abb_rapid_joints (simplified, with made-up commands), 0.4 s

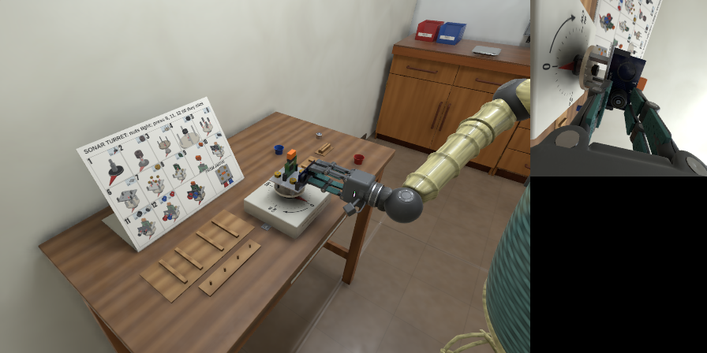R joints 59 44 70 127 -50 74 18, 619 -30 148, 94 34 0, 0 -1 100, 33. Torso joints 838. Base. Camera 137 490 648, 66 -46 -59, -58 -82 0
MoveAbsJ [58.6,44.4,70.3,126.6,-49.7,74.2,17.6], v10, fine, tool0;
g_MoveTo 32.9;
Set_torso [838.4];
Set_base [0.0,0.0,0.0];

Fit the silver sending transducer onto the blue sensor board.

MoveAbsJ [58.5,44.6,70.1,127.0,-49.9,74.5,17.4], v10, fine, tool0;
g_MoveTo 34.3;
Set_base [-0.1,0.0,0.0];
